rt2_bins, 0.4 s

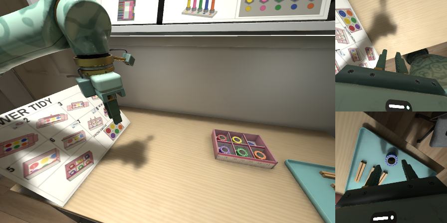R 475 -674 873, 1 0 -100, -74 -67 0, 57. L 440 213 1056, 1 -1 -100, -56 -83 0, 24. Base. Camera 224 18 1237, 82 17 -55, 21 -98 0

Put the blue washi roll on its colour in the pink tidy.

0 128 127 108 128 128 128 123 128 128 128 128 128 128 199 128 128 128
